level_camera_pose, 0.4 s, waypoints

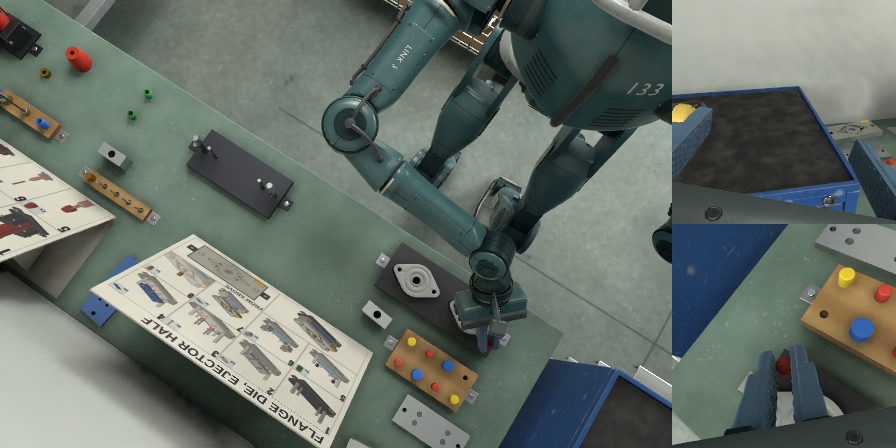R 270 1033 -26, 13 73 -67, -98 0 -19, 12. L 598 785 -62, -65 7 -75, -72 25 65, 110. Base. Camera 1902, 0 98 18, 100 0 0
R567758244513573433402500481012 L650696235435507425428525565110 B500500500

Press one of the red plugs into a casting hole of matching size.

R571759250515574434402501478000
